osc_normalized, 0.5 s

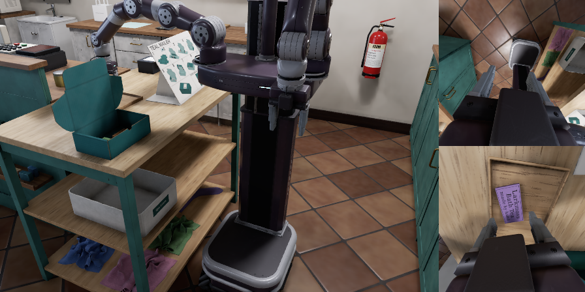R 55 -732 76, 0 0 -100, -27 96 0, 71. L 360 208 200, -11 0 -99, 0 -100 0, 70. Base. Camera 1185 407 602, -78 -39 -49, -44 90 0

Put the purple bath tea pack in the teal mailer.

[-0.026, 0.009, -0.239, 0.003, 0.001, -0.028, -0.52, 0.000, 0.000, 0.000, 0.000, 0.000, 0.000, -0.49, 0.000, 0.000, 0.000]
